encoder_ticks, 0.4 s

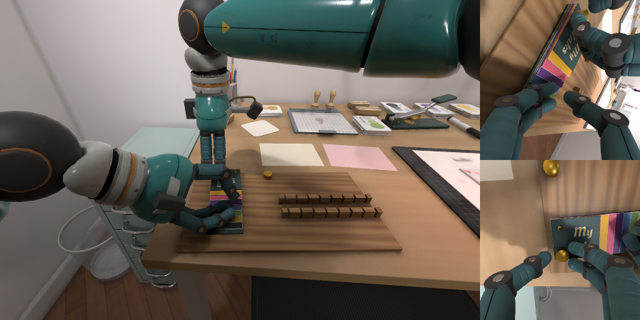R joints 78 11 -55 58 -122 91 58, 524 38 45, 1 0 -100, -100 2 -1, 21, tips 0 -19 145, 12 19 146, -12 18 146. L joints 26 32 -34 115 -137 55 -5, 424 16 43, 39 -66 -64, 42 -50 76, 8, tips 0 13 145, 12 -12 147, -12 -12 147. Torso joints 462. Base. Head -1 35. Camera 195 -2 286, 82 -1 -57, -2 -100 0
2939,2172,1417,2710,654,3078,2702,21,0,-19,145,12,19,146,-12,18,146,2345,2409,1664,3361,486,2677,1990,8,0,13,145,12,-12,147,-12,-12,147,462,0,0,2048,2037,2445

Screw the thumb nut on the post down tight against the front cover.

2966,2187,1355,2708,714,3044,2218,13,0,-15,145,12,15,146,-12,14,146,2343,2409,1663,3356,488,2672,1987,11,0,13,145,12,-17,148,-12,-13,146,462,0,0,2048,2036,2445
